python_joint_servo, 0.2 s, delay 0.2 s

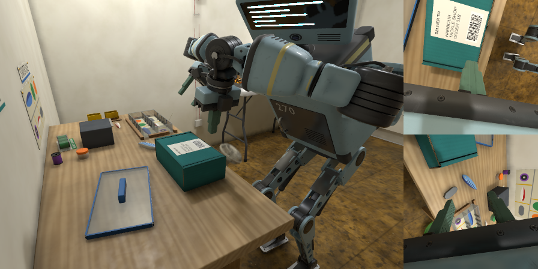R joints 150 46 -94 133 67 -86 -3, 514 -164 184, 70 0 -72, 71 1 70, 60. L joints 135 26 -82 87 103 -91 -26, 559 73 152, 1 -22 -98, -100 -1 -1, 0. Torso joints 272. Base. Camera 883 580 390, -46 -80 -39, -87 50 -1
right.servo_j([2.616, 0.799, -1.648, 2.313, 1.173, -1.495, -0.045])
right.gripper.move(0.060)
left.servo_j([2.355, 0.451, -1.430, 1.524, 1.802, -1.590, -0.456])
left.gripper.move(0.000)
torso.move(0.272)
base.move(0.000, 0.000, 0.000)

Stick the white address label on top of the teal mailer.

right.servo_j([2.649, 0.876, -1.623, 2.309, 1.225, -1.490, -0.131])
left.servo_j([2.408, 0.576, -1.438, 1.565, 1.862, -1.631, -0.526])
torso.move(0.271)
